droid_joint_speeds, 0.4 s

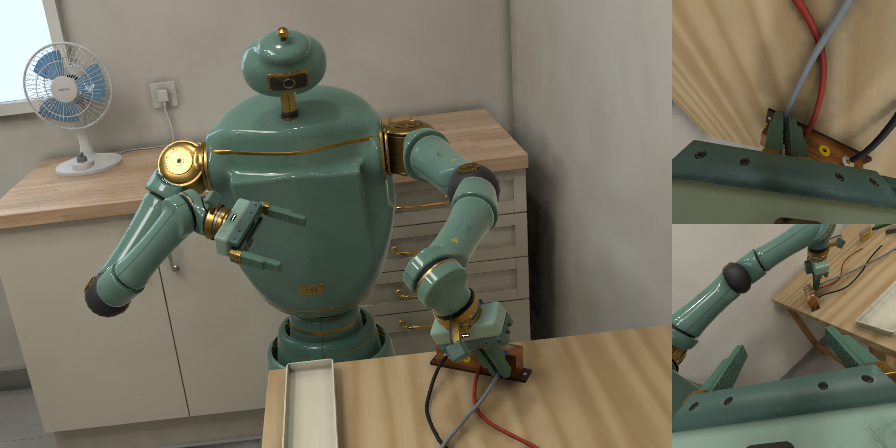R joints 52 34 -35 144 -132 68 8, 413 2 175, 25 93 -27, 87 -33 -36, 110. L joints 107 24 -100 47 123 -129 45, 658 348 29, -18 44 -88, -43 -84 -33, 5. Torso joints 174. Camera 1763 227 708, -93 -9 -35, -6 99 -11

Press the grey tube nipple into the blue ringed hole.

[0.00, 0.00, 0.00, 0.04, -0.06, 0.02, 0.05, 0.00, 0.06, -0.04, -0.01, -0.03, 0.08, -0.09, 0.06, 0.82, 0.000]
